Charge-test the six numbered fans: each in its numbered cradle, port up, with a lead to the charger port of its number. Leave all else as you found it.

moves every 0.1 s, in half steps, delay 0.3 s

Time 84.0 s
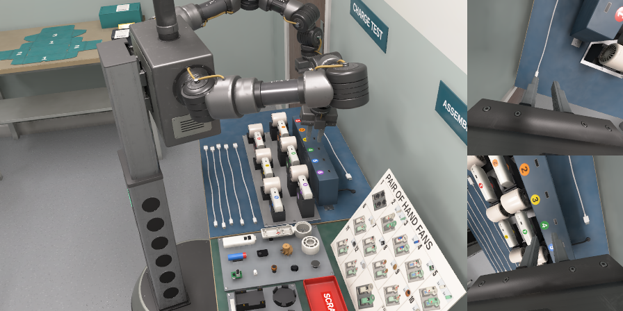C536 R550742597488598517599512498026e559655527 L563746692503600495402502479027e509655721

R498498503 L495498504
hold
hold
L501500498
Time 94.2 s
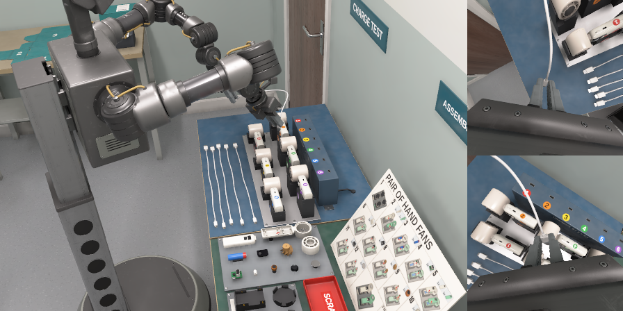C536 R526741630553582522566477429015e507653565 L484749687541591505457524413010e418664727

R544502569536548474500 L509500483486482483500
R543504562529548472500 L506498486485482481500
R544508552523544475500 L504498487486482483500
R543514536517532481500 L504500490489486486500
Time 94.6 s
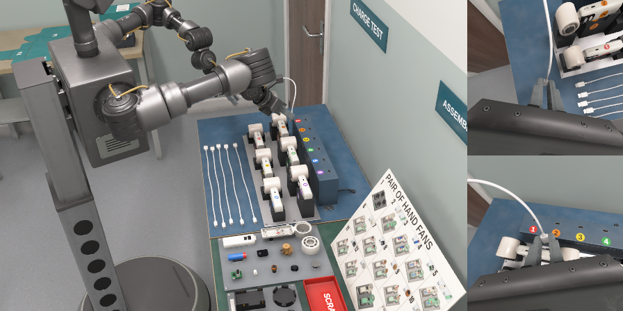C536 R536742644571566523537491408015e502663578 L486749683553585502472519406010e415669729

R542516521510520487500 L506500492493490490500
R534514509504510493500 L504500493496494493500
R525512503 L503498494497496494500
R516508502
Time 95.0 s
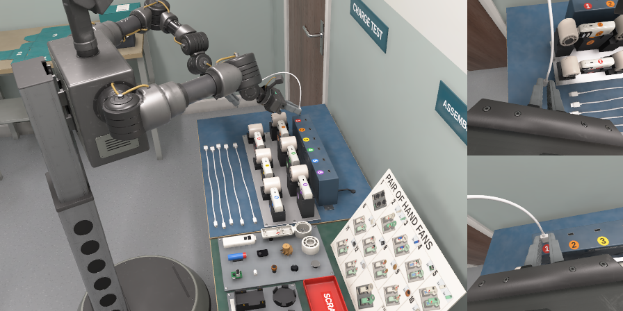C536 R545745652583554512514500401015e494673592 L487749682561580501484514402010e413673731

hold
R503502500
L500500497500498500500
hold
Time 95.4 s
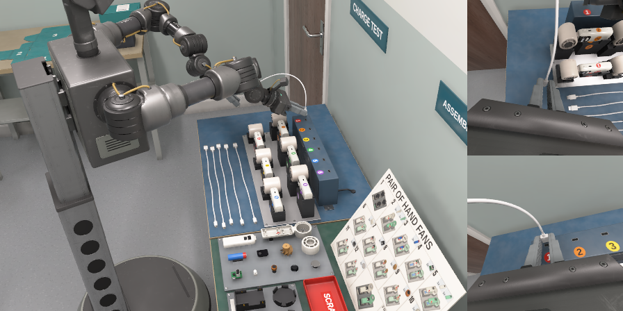C536 R548746653584553511513500401015e493675593 L487749681563578501486513402010e412674731

hold
hold
R500504500
R500510500501502499500
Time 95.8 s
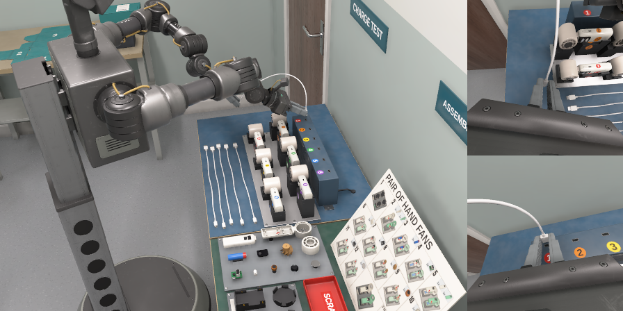C536 R549747653584553511513500401015e493675593 L487749681563578502487513402010e412674731

R500514500
R500514500
R500512500
R500510500e493502507
R500510500499500501500
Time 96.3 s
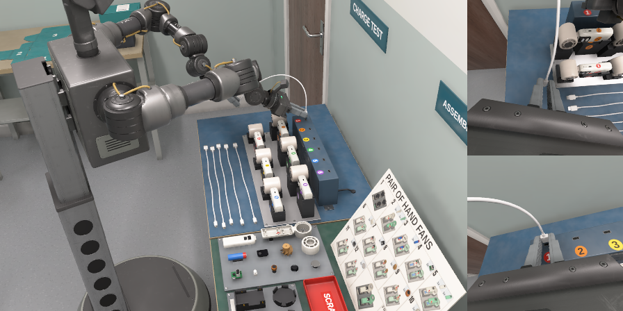C536 R549749653585552510512500401015e492678594 L487749681563578502487513402010e412674731

R500512500
R500516500500500503500
R499520499
R499524499500500506500
